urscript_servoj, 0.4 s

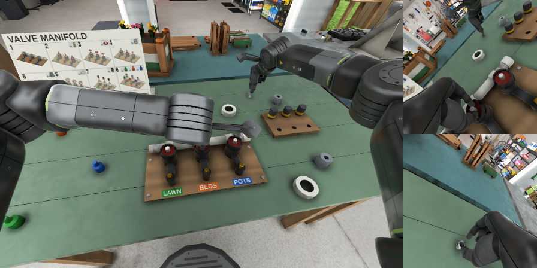R joints 109 29 -115 51 -92 50 -141, 738 -300 44, 0 0 -100, 98 -20 0, 7, tips 15 31 124, 15 63 125, 6 43 74, -10 41 66, -22 39 59. L joints 105 15 -88 119 59 -92 91, 421 -45 79, 3 1 -100, -98 20 -2, 2, tips 16 -35 124, 16 -58 126, 7 -45 62, -10 -43 56, -22 -42 51. Torso joints 207. Base. Head -6 41. Camera 142 -10 439, 65 -7 -75, -10 -100 1
servoj([1.8947, 0.5081, -2.0093, 0.8816, -1.6120, 0.8753, -2.4658]) # right
rq_move(236) # right
set_thumb([0.015, 0.031, 0.124]) # right
set_index([0.015, 0.063, 0.125]) # right
set_middle([0.006, 0.043, 0.074]) # right
set_ring([-0.010, 0.041, 0.066]) # right
set_little([-0.022, 0.039, 0.059]) # right
servoj([1.8276, 0.2606, -1.5430, 2.0695, 1.0361, -1.5999, 1.5922]) # left
rq_move(250) # left
set_thumb([0.016, -0.035, 0.124]) # left
set_index([0.016, -0.058, 0.126]) # left
set_middle([0.007, -0.045, 0.062]) # left
set_ring([-0.010, -0.043, 0.056]) # left
set_little([-0.022, -0.042, 0.051]) # left
set_torso([0.207])
set_base([0.000, 0.000, 0.0000])
set_head([-0.0996, 0.7197])

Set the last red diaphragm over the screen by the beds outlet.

rq_move(235) # right
set_thumb([0.015, 0.030, 0.124]) # right
set_middle([0.006, 0.044, 0.074]) # right
set_little([-0.021, 0.039, 0.059]) # right
rq_move(235) # left
set_thumb([0.015, -0.030, 0.124]) # left
set_index([0.017, -0.061, 0.126]) # left
set_little([-0.021, -0.042, 0.051]) # left
